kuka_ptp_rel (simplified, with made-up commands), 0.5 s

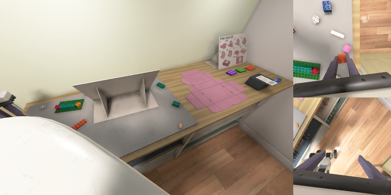R joints 115 79 -87 120 -71 111 -126, 330 -361 307, 0 0 -100, -16 -99 0, 128. L joints 69 114 -105 60 117 -66 -4, 61 785 82, 0 0 -100, -84 54 0, 30. Torso joints 394. Base. Head 30 46. Camera 140 40 564, 60 35 -72, 50 -87 0

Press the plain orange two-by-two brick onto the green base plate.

R: PTP_REL {A1 0.02, A2 -0.04, A3 0.01, A4 0.02, A5 0.03, A6 0.01, A7 0.07}
L: PTP_REL {A1 0.05, A2 -0.06, A3 -0.08, A4 -0.12, A5 0.05, A6 -0.01, A7 -0.07}
L: GRIP(0.5)
SET_base({forward 0.0, left 0.0, turn_left -14.14})
